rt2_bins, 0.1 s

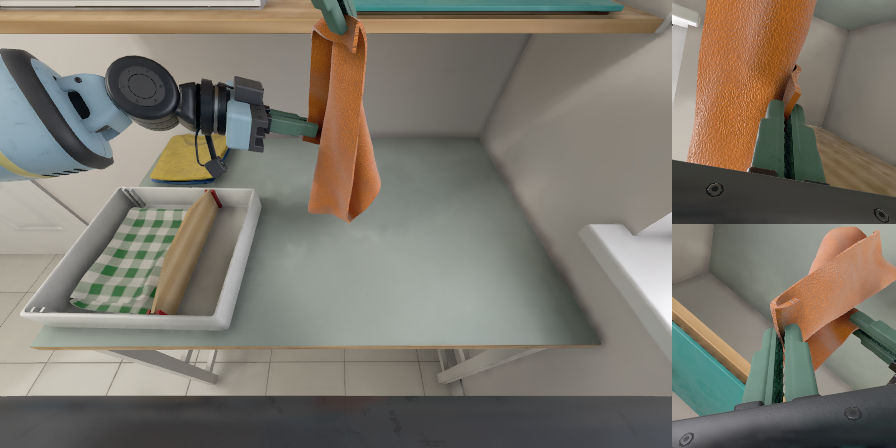R 526 -3 1207, 35 -41 -84, -55 64 -54, 4. L 569 44 1054, 25 -90 -35, 96 29 -4, 3. Base. Head 0 52. Camera 198 0 1279, 61 0 -79, 0 -100 0

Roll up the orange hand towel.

0 127 127 128 128 128 132 255 125 130 130 142 134 120 255 128 128 128 128 128
